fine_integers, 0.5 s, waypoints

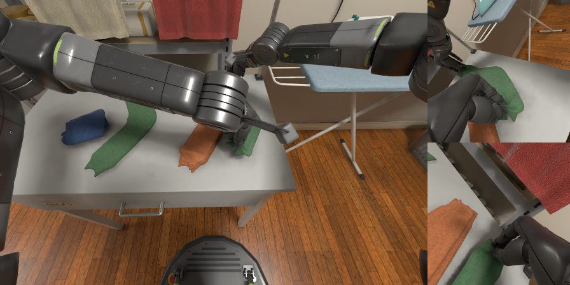R 696 -70 873, 13 7 -99, 89 44 15, 0, tips 15 40 125, 21 51 126, 5 50 125, -13 47 122, -28 48 109. L 415 -69 885, -4 2 -100, -87 48 5, 0, tips 14 -38 125, 21 -51 126, 3 -50 125, -13 -47 122, -27 -49 110. Base. Head 0 46. Camera 155 -1 1252, 57 0 -82, 0 -100 0
69552,-7024,87328,16132,25982,1958,0,1498,3975,12498,2147,5119,12590,503,5029,12521,-1261,4695,12180,-2801,4845,10935,41450,-6946,88517,15807,-26853,-667,0,1443,-3808,12522,2147,-5078,12581,331,-4997,12517,-1280,-4662,12189,-2734,-4895,10967,0,0,0,-14,7973

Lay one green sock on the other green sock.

66952,-3863,97738,15535,24958,4267,0,2008,7704,10522,1869,2944,11602,504,4142,12033,-1254,4732,12140,-2791,4842,10935,39770,-3684,97838,15795,-26852,-676,0,2024,-7604,10572,1850,-2814,11457,469,-4095,12030,-1279,-4655,12189,-2723,-4891,10967,-3,15,0,-14,7971
